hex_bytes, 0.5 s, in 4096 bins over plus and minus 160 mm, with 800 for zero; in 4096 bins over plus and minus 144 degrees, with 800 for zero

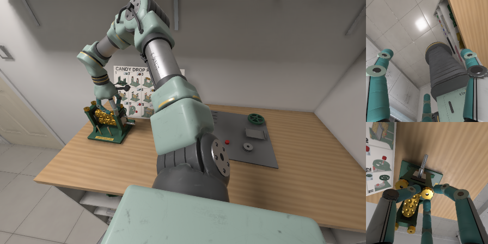R -325 416 534, 0 100 0, -36 0 -93, 32, tips 0 -24 146, 21 12 146, -21 12 146. L -422 149 -22, 0 100 0, 18 0 98, 142, tips 0 82 147, 71 -41 147, -71 -41 147. Base. Head -80 42. Camera 581, 0 67 74, 100 0 0

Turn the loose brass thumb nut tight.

8077FC8097FE7F94A9CB78008348067D87EC8078327E0800800800800800800800000800800800800800800800800800800800800800800
